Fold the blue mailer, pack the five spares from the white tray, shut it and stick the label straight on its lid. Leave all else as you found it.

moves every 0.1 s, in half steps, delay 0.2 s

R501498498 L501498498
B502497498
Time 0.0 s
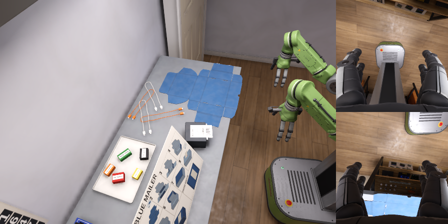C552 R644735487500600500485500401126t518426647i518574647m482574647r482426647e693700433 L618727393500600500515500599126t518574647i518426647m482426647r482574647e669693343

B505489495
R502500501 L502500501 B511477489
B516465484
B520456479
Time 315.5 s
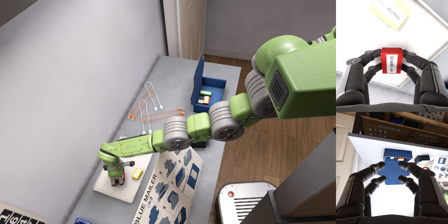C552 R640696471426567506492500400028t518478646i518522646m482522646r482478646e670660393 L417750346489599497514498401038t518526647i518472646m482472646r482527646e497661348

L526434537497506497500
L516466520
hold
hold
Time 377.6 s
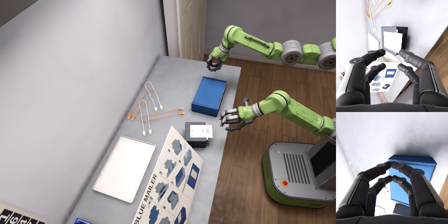C552 R548718498465593514586538466000t518492646i518505646m482506646r482494646e643682473 L552718395423564506564577495028t519522647i518478647m482478647r482522646e668707369

Rr500504498
Rt500502498m500495498
L503502499501500503500
L498528504502500516500
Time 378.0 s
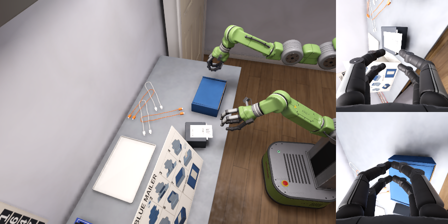C552 R548719498465593514586538466000t518492646i518505646m482506646r482494646e643682473 L551718395424564506564577495028t519522647i518478647m482478647r482522646e668707369

L492560510501498533500
Rt500503499m500496498 L489578511501498544500
L487580510502498546500
L485570511503500540500
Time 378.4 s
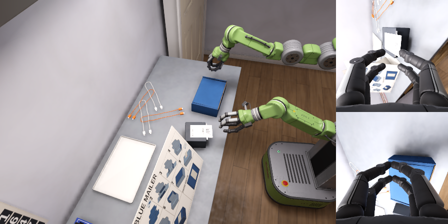C552 R548719498465593514586538466000t518492646i518505646m482506646r482494646e643682473 L549728396413548505548588497028t519522647i518478647m482478647r482522646e675714367

L482556512501502533500
Rr500504498 L475534509502502520500
L469516507502502510500
L464504502
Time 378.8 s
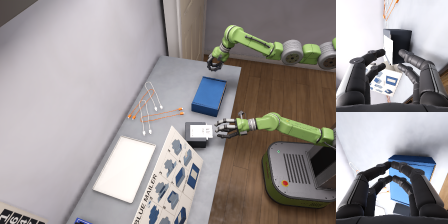C552 R548719498465593514586538466000t518492646i518505646m482507646r482494646e643682473 L544740399404528506527596498028t519522647i518478647m482478647r482522646e676721367

L465502501
L477500499
hold
Rt500502499
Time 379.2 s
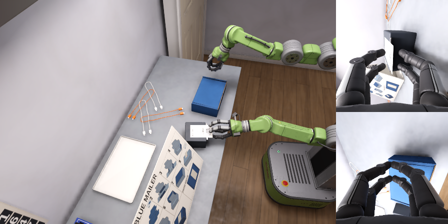C552 R548719498465593514586538466000t518492646i518505646m482506646r482494646e643682473 L537740399404526507526597498028t519522647i518478647m482478647r482522646e670720369

hold
Ri500497499r500503498 L502498501
hold
Lt500495500i500505500m500506500r500495500
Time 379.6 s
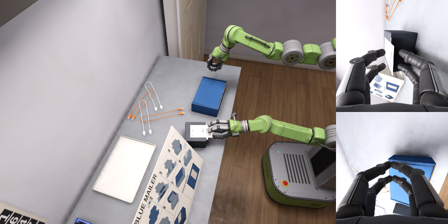C552 R548719498465593514586538466000t518491646i518505646m482506646r482494646e643682473 L537740399404526507526597498028t519522647i518478647m482478647r482522646e670720369

Rm500497498
L503498499t500495500i500505500m500506500r500495500
Lt500495500i500505500m500506500r500495500
Lt500495500i500505500m500506500r500495500
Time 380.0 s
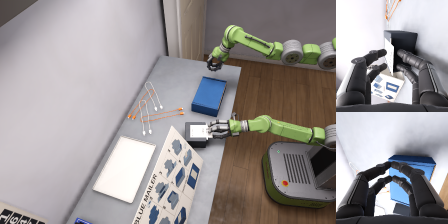C552 R548719498465593514586538466000t518492646i518505646m482506646r482493646e643682473 L537741399404526507526597498019t519517647i518482647m482483647r482517647e670720369

Lt500495500i500505500m500506500r500495500
Rt500500501i500502501m500502501r500498501 Lt500495500i500505500m500506500r500495500
Rt500501501 Lt500495500i500505500m500506500r500495500
Lt500495500i500505500m500506500r500495500
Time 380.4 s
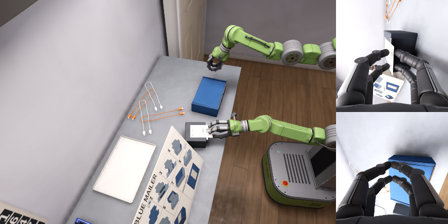C552 R548719498465593514586538466000t518491646i518505646m482507646r482493646e643682473 L537740399404526507526597498008t519511647i518488647m482489647r482512647e670720369

Rt500499499m500503500r500497500 Lt500495500i500505500m500505500r500495500
Rt500505496i500491495m500493496r500507496 L503490499i500506500m500502499r500495500
Rt500511494i500481490m500484491r500516491 L503474499499500497500t500495497i500508496m500510495r500492496
Rt500516492i500476486m500477488r500523488 L506456502499500493500t500489494i500517491m500519490r500484491
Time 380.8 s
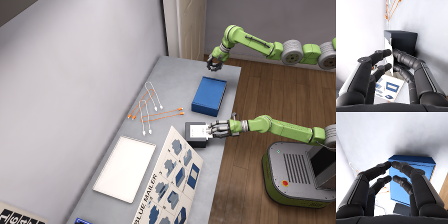C552 R548719498465593514586538466000t518492646i518506647m482508646r482492646e643682473 L537740399404526507526597498000t519507647i518491648m482493648r482508647e670720369

Rt500509496i500485492m500487494r500513494 L509442510500500489500t499483490i500523486m500526485r500477486
Rt500502499i500496498m500498499r500502499 L510432517498500488500t499484491m500524486
Rt500499500i500499499m500501500r500499500 L510428522499500487500
L509440521498500488500t500486492i500521488
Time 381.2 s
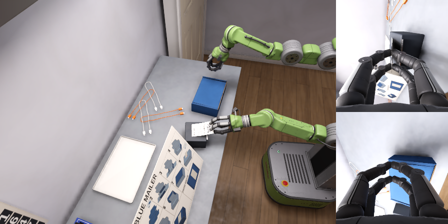C552 R548719498465593514586538466000t518493645i518504645m482506644r482494644e643682473 L538729401406532507532595498000t519505646i518494646m482495646r482506646e669716370

Ri500498499 L504468512
Rm500499500r500501500 L501492503501500498500m500522487
L501498498
Rm500498500r500502500
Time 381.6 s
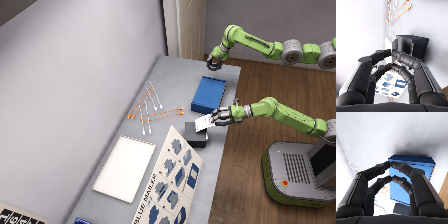C552 R548719498465593514586538466000t518491645i518505645m482507645r482493645e643682473 L539722405407537507537593497000t519505645i518494646m482496646r482506646e667713371

Rt500502499i500497499 L504496517500502500500
L510496558501510498500
L513496592499518497500
Rt500502500m500498499r500502499 L514496606499520497500
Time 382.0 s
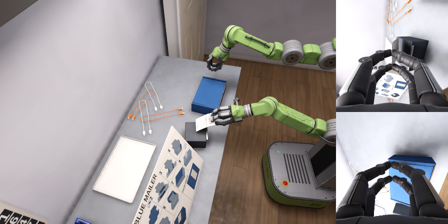C552 R548719498465593514586538466000t518491645i518505646m482507645r482493645e643682473 L540721410408538509538593497000t519505645i518494646m482496646r482506646e666713372

L514496606501520498500
Rm500497499r500503499 L515496604501520498500
L516496602499520497500
L515496599499520497500
